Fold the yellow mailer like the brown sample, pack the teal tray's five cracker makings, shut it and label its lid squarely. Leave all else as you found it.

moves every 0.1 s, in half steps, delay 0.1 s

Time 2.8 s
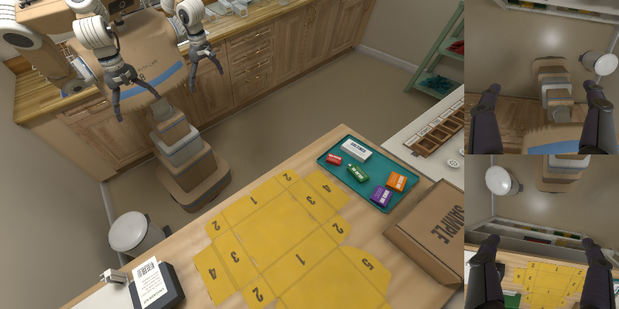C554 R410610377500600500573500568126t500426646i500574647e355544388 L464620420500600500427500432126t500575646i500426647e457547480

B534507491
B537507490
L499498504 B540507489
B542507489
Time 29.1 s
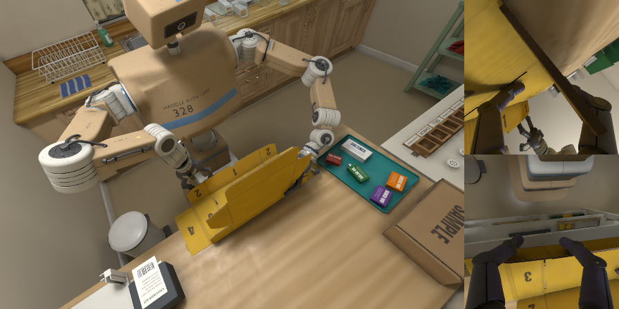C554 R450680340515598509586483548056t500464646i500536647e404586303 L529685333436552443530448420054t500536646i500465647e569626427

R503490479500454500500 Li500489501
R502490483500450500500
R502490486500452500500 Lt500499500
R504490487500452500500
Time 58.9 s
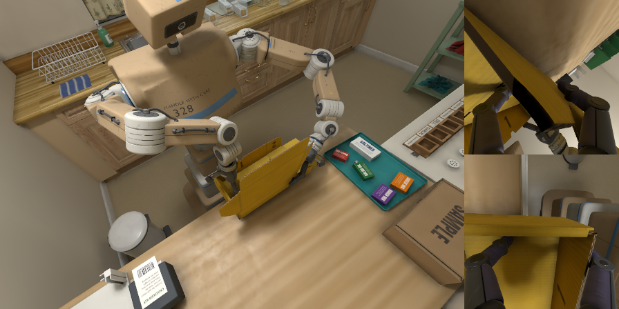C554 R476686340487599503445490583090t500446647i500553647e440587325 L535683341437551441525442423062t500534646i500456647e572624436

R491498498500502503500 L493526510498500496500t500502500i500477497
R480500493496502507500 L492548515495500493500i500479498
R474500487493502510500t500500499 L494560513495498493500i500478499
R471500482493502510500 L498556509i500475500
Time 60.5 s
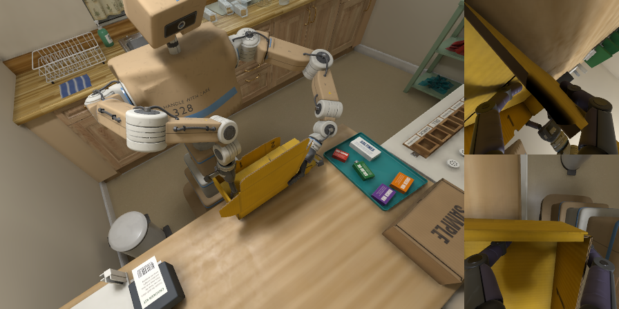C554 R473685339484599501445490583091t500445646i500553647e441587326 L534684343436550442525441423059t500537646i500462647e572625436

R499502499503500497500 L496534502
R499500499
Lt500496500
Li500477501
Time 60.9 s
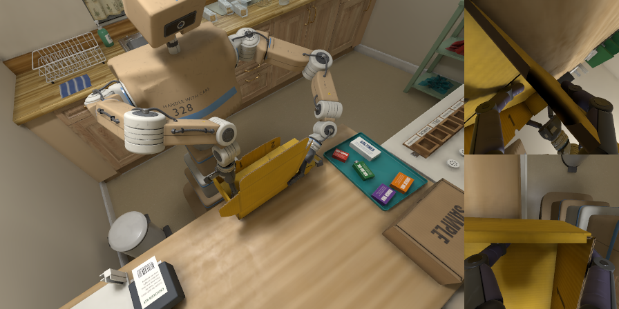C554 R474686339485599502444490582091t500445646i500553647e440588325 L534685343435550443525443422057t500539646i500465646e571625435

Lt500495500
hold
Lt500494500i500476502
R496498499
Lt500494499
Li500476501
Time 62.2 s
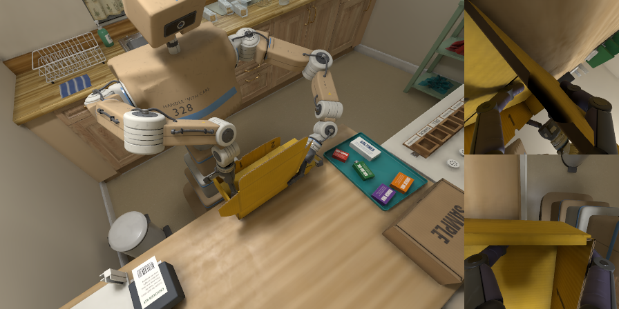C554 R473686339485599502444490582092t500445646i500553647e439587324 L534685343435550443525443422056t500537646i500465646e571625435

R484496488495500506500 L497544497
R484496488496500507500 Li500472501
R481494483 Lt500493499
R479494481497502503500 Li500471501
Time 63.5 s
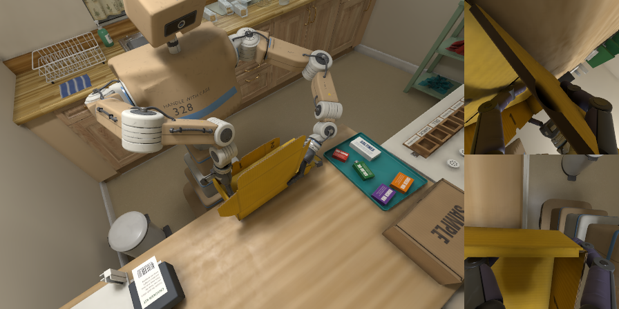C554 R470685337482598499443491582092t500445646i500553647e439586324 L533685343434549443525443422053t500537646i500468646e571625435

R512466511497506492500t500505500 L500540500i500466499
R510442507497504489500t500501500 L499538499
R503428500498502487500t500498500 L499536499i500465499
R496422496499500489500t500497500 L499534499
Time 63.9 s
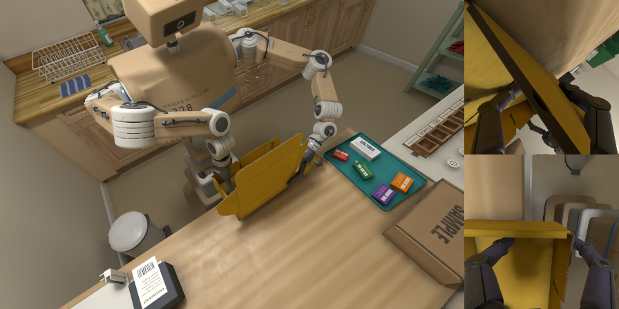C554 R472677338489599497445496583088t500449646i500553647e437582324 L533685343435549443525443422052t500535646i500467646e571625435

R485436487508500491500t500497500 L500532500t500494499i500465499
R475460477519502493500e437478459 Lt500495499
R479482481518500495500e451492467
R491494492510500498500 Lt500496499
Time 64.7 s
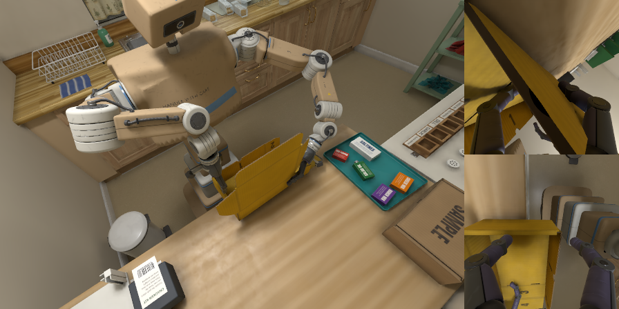C554 R468665335496600507445492583091t500446646i500553647e423573316 L533685343435549443525443422052t500534646i500466646e571625435

R499502499
R500510492 Lt500499500
R499516489
R498516493 Lt500499500
R500514497 Lt500499500i500464498
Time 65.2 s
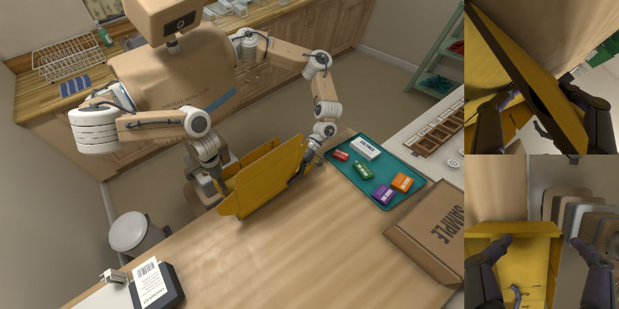C554 R468667334496600507445492583091t500446646i500553647e423575315 L533685343435549443525443422053t500535646i500466646e571625435

R500514500
R499514499 Lt500499500
hold
R497512500
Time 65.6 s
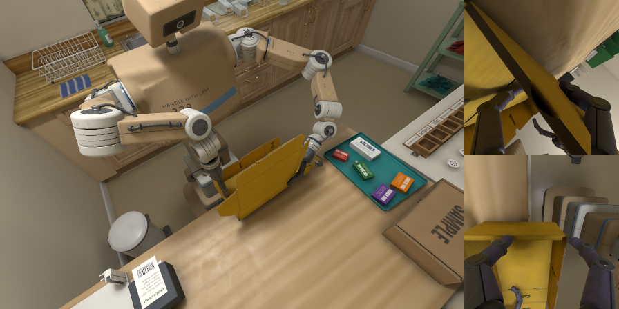C554 R468669333497600506445493583090t500447646i500553647e423576315 L533685343435549442525443422053t500536646i500466646e571625435

Rt500498500
hold
Rt500498501 Lt500499499
R499502499 Li500463497
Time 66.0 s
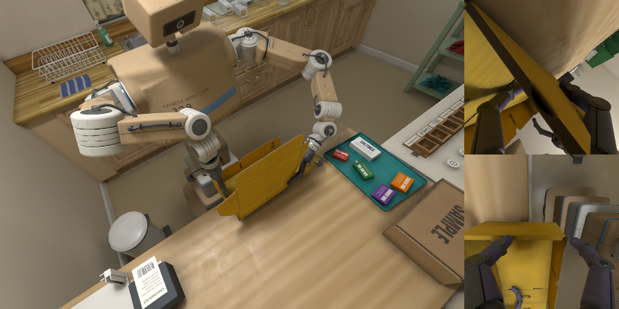C554 R468669333497600505445494583090t500446645i500553647e423576315 L533685343435549442525442422053t500536646i500466646e571625435

R501482499t500498501 Lt500500499
R513470501506498500500
R537478504505498491500
R561492507505500486500t500501500 Lt500499500i500463498
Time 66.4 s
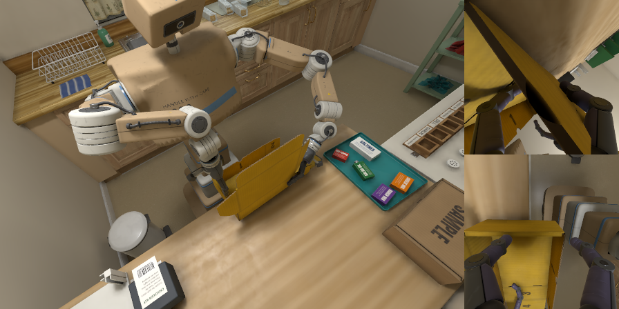C554 R471665334498600507444493583092t500444646i500553647e424574316 L533685343435549442525443422054t500537645i500466646e571625435

R580500507506502481500
R587506508506502478500 Lt500499501
R584516508506500478500
R570534506503500481500
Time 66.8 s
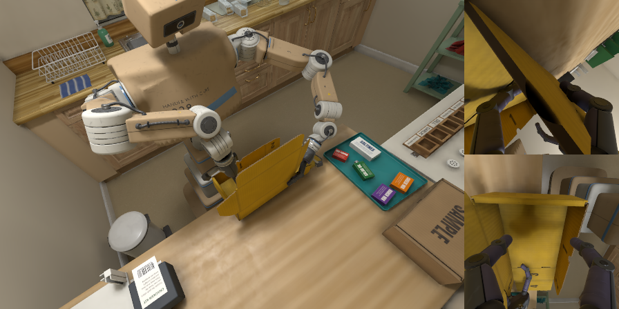C554 R486666335510599511444496583092t500445646i500553647e428578318 L533685343435549442525443422054t500537646i500466646e571625435

R538564502502500489500
R516584501
R501582499e511546497
R497570500e508540497 L501528501
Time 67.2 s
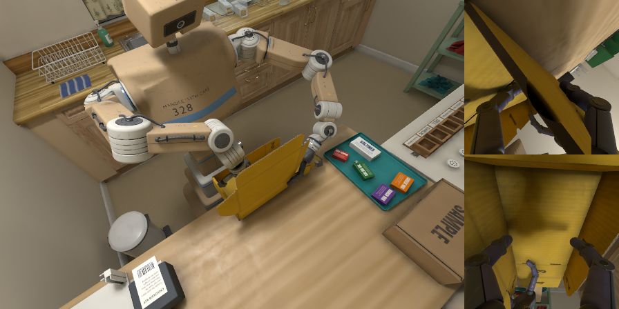C554 R497678336518598513443499582092t500445646i500553647e434588318 L533685343435549442525442422054t500537646i500466646e571625435

R497548500 L503516503497498495500
R497530500 L509508511500494497500
R497512500499500499500 L527506527509488502500
Rt500499500 L543504544518486510500t500501500
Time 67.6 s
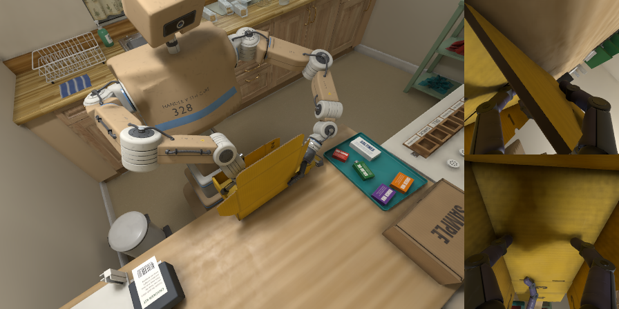C554 R497689336519597513444500583092t500446646i500555646e436595318 L534684343436550442527443422058t500536646i500462647e571624436

L552504552522484514500i500472497
L551502551523482513500i500479497
L540502552522482512500i500487498
Ri500499501 L515498549519486509500i500495498
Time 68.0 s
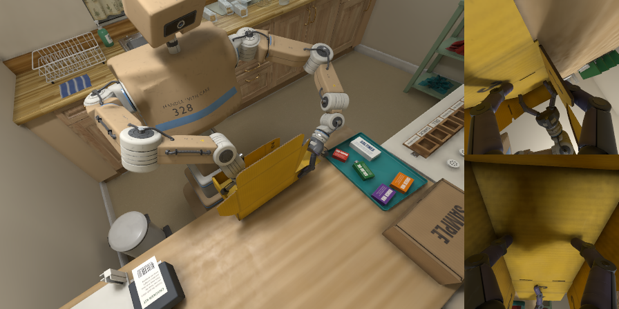C554 R497689336519597513444500583092t500446646i500555646e435595318 L546684353438552442544461419080t500537646i500441647e573621446

L484494545514488505500i500505500
Rt500498500 L457494536510488501500t500498499i500520501
Ri500498501 L443494527510488501500t500497499i500523501
L438494515510488501500t500496499i500519500
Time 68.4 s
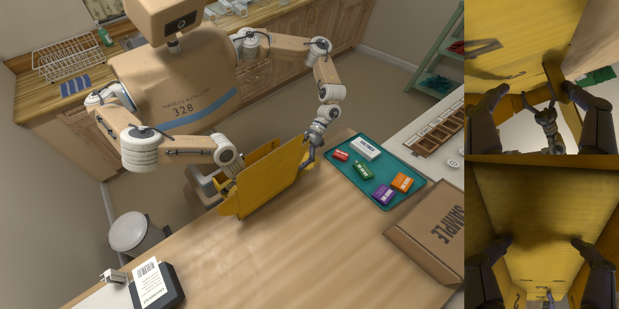C554 R497689336519597513444500583092t500446646i500555646e435595318 L543684361441556441552471420078t500539646i500444646e574620454

L438494498510484501500i500511500
L437494484510478501500
Ri500498502 L442494472510472501500
L447494460510466501500t500498500
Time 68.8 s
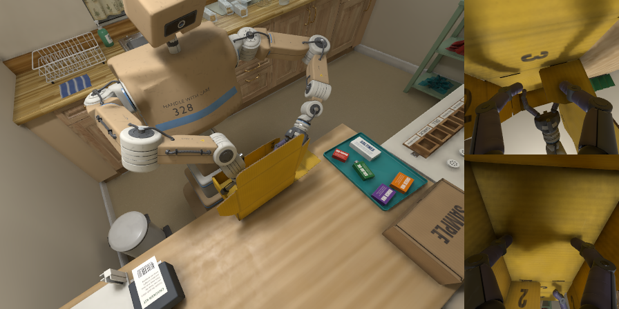C554 R497689336518597513444500583092t500446646i500554646e435595318 L529683361451561438565478427057t500536646i500463647e573622455

L456494453511464499500
L470496449511464499500e497516435
L480496447510464501500t500500501e495510431
Ri500499501 L488496457507470501500t500501501
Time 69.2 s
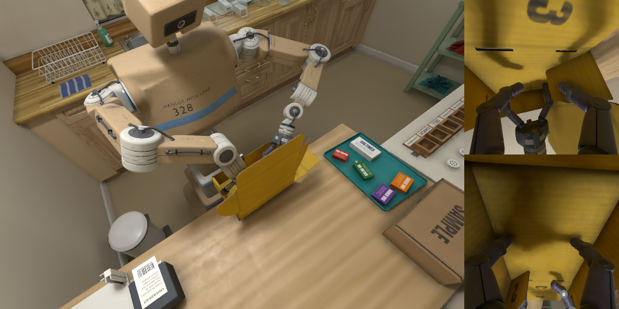C554 R497689336518597514443499582092t500446646i500554647e435595318 L522682352466565433580483443054t500534645i500464647e572625446

L493496478503484500500t500502501
Rt500498500 Lt500502500
Lt500502500
Ri500499500 Lt500503500
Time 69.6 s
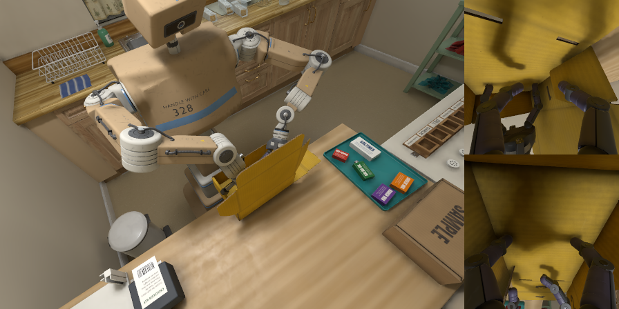C554 R497689336518597514443499582092t500446646i500554647e435595318 L520682346475567431588486454055t500535646i500464647e571627439

hold
hold
L500498500t500502500
L501500499
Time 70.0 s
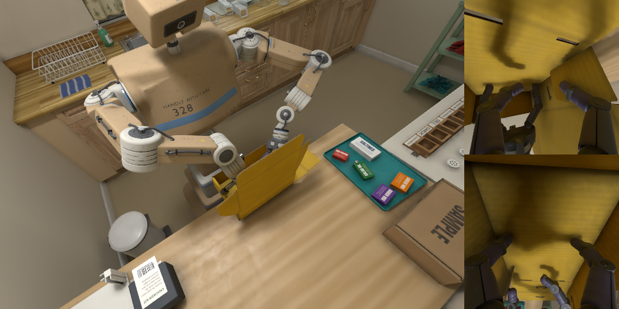C554 R497689336518597513444499583092t500445646i500554646e435595318 L520682346475567431588486454056t500536646i500464647e571627439

hold
hold
R496510502i500499501 L509490526494520500500
L520486553490540502500
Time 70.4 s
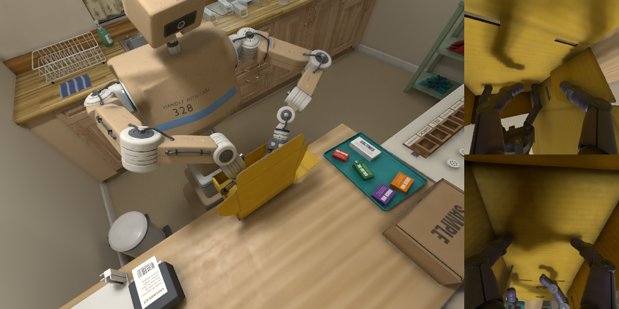C554 R497689336518597513444499583092t500445646i500554646e435595318 L521682346473567431587485452057t500537646i500464647e571627439

R496512502 L535490563487548502500
L547496561486550501500
R496514502 L552494550486538501500t500499500
L549486536490520502500t500499500
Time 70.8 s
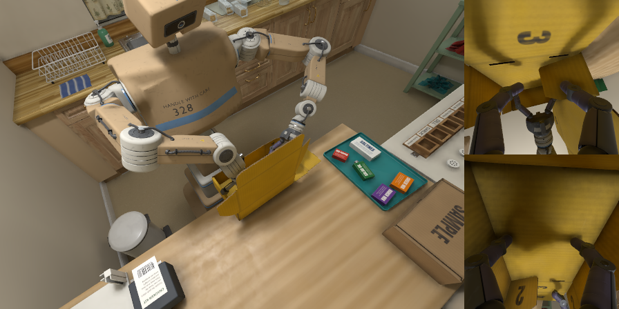C554 R497689336518597513444499583092t500445646i500554646e435595318 L529681359450560438566480427058t500538646i500464647e573621454

L525456526497484503500
L499426516504450504500
R496514502t500498501i500498502 L490420496506434505500
L496430475505434507500
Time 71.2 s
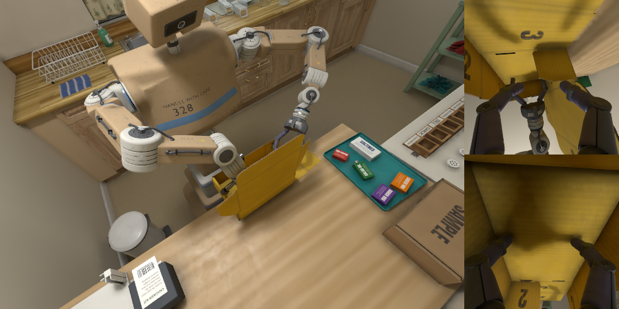C554 R497689336518597513444500583092t500445646i500554646e435595318 L534670364462559429579481441057t500537646i500464647e573616465

L506450460502450507500
L515470457500468506500
L519484464500482503500
L523494472
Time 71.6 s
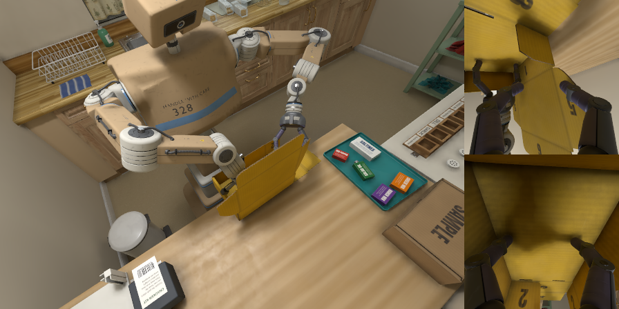C554 R497689336519597513444500583092t500446647i500554647e435595318 L537661356484559421594486470057t500537646i500464647e574615461

L523498478e504496487
Rt500497500 L523498480
Ri500498501 L515498486
Rt500497499 Lt500503500
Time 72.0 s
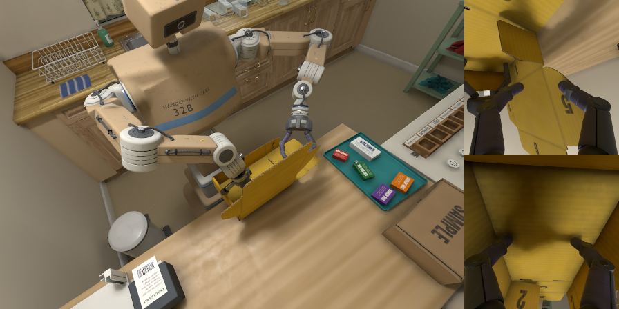C554 R497689336518597513444500583092t500446647i500554647e435595318 L542661351485559421595486471054t500534646i500464647e575614457

hold
L497496500t500504500
L499496499
L502498491t500504501
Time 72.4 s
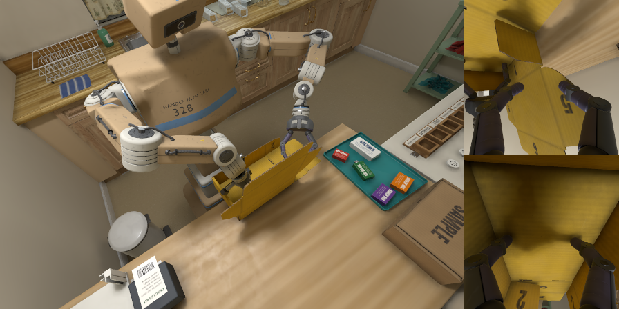C554 R497689336518597514443499582092t500445646i500554647e435595318 L542661351485559421595486472055t500535646i500464647e575614457

L506498487
L509498484
Rt500498501 L508500485
L504498490t500503500
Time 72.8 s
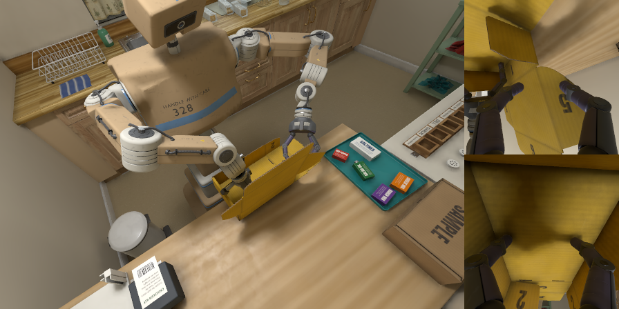C554 R497689336518597514443499582092t500445646i500554647e435595318 L544661347485559421595486472056t500536646i500464647e575615454

L497498500
L484498521
L470498540500502500500
L465498557500512500500
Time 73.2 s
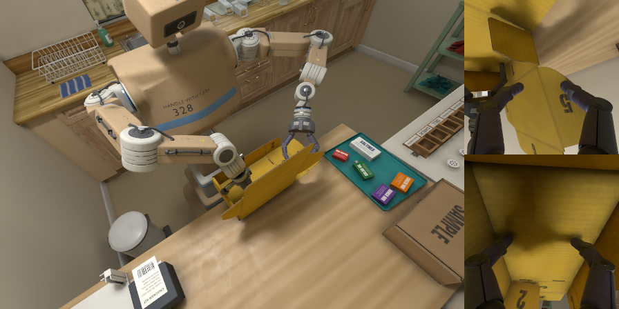C554 R497689336519597513444500583092t500446646i500554647e435595318 L542661350485559421595485471058t500538646i500464647e575615456

L468500565500524497500t500499500
L478504566498540496500t500498500
L489506557497550495500
L498502533498534496500
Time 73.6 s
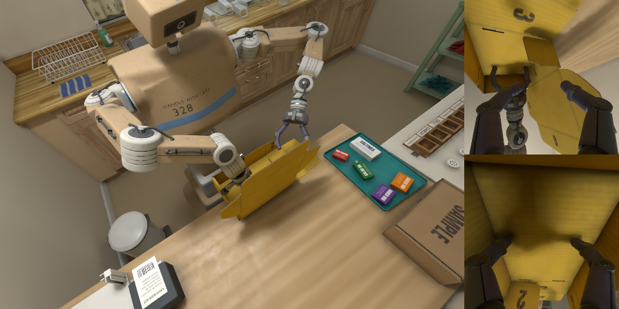C554 R497689336518597513444500583092t500446646i500554647e435595318 L537662365467559426583482448057t500538646i500464647e572611470

Rt500497500 L498500511501514499500t500499500
hold
L497496500
L496496502501498501500
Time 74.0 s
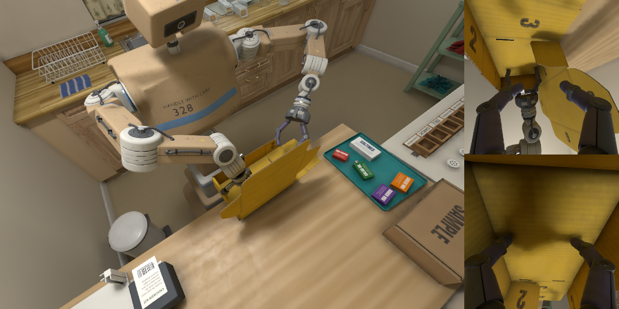C554 R497689336519597513444500583092t500446646i500554647e435595318 L536662367462559429580482443057t500537646i500464647e572611471

Ri500498501 L486498509517484508500
Rt500497499 L474498517538468518500
L463498523551454524500
L458498526558448528500e517480418
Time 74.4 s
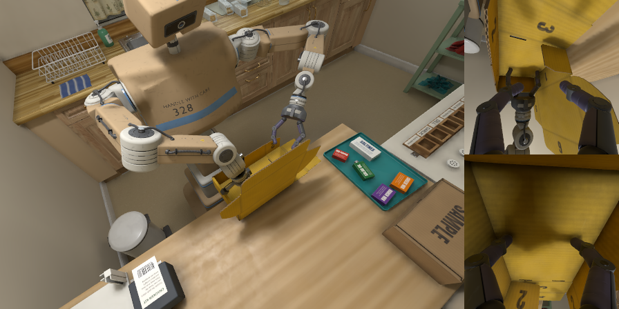C554 R497689336518597513444499583092t500445646i500554646e435595318 L533662370468568435589499455057t500537646i500464647e573610468

L459498528560442529500e515472403
L462498528558440525500e508466395
L459498528556436518500e499448384
Rt500498501 L458498526552432511500e482410382
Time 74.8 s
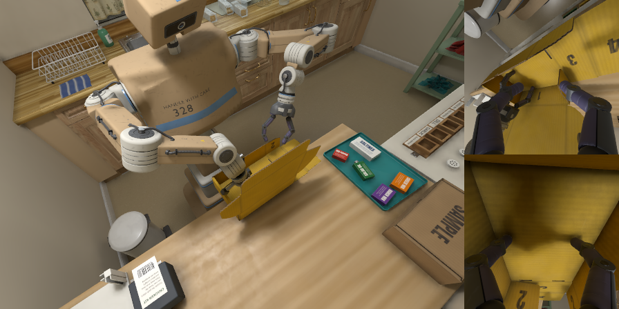C554 R497689336518597514443499582092t500445645i500554646e435595318 L525663376476586456596528503057t500537646i500464647e576605449

L458500526551426509500e464382387
L463504526550428507500e455402403
L471524523540440506500e462460423
L480548514526460504500
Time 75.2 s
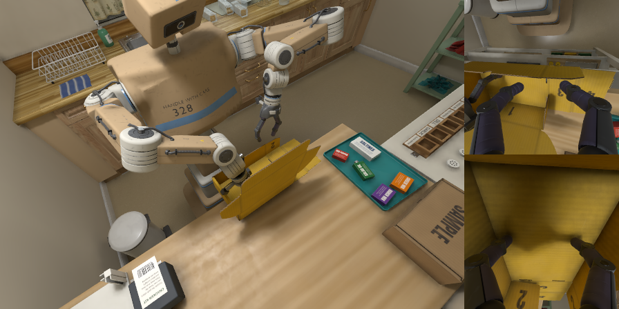C554 R497689336519597513444499583092t500445646i500554646e435595318 L517664382488597480577522560057t500537646i500464647e570585426

L489562509514480502500
L497560503504498501500
L504540498501520501500
L511516494500540500500
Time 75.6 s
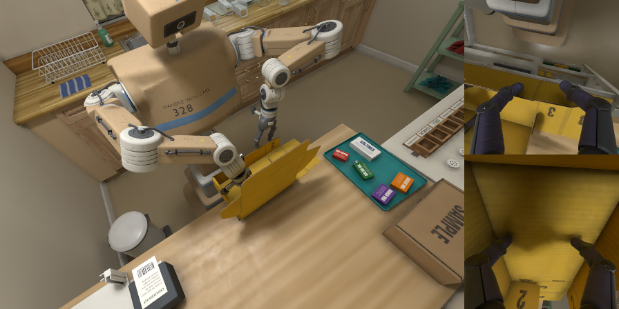C554 R497689336519597513444500583092t500446646i500554646e435595318 L516677384488599488570517570057t500537646i500464647e567591417

L514502491500550500500
L515498489500554500500
L512496489499556499500
L511496488499554499500e495492493
